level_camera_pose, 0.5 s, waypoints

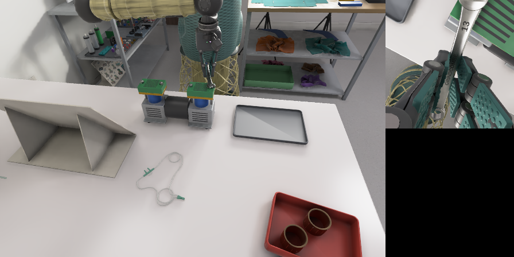R 34 426 731, -1 100 0, -100 -1 -5, 13. Base. Camera 603, -4 71 71, 100 5 0
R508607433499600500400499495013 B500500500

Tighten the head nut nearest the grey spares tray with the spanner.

R517607432500600500405500532000
